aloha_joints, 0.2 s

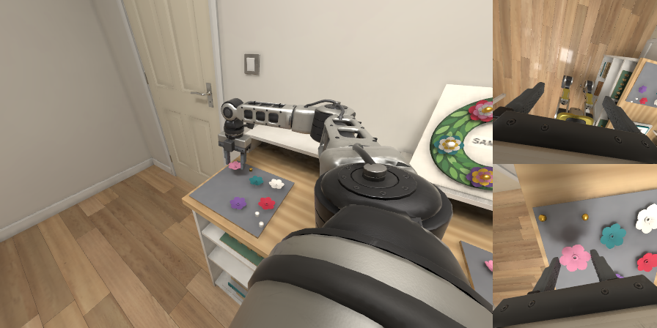R joints 76 77 -78 83 87 -88 91, 425 -494 73, 0 1 -100, -100 -9 -1, 57. L joints 150 22 -120 84 -36 97 -130, 389 106 395, 0 0 -100, 0 -100 0, 110. Torso joints 377. Base. Head -56 35. Camera 89 -73 447, 46 -68 -57, -83 -56 0
[2.624, 0.380, -2.087, 1.461, -0.636, 1.695, -2.265, 1.00, 1.319, 1.337, -1.355, 1.453, 1.522, -1.529, 1.587, 0.52, 0.377, 0.000, 0.000, 0.000, -0.977, 0.612]

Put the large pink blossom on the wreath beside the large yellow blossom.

[2.623, 0.380, -2.087, 1.461, -0.636, 1.695, -2.265, 1.00, 1.334, 1.337, -1.344, 1.453, 1.523, -1.558, 1.588, 0.50, 0.377, 0.000, 0.000, 0.000, -0.976, 0.612]
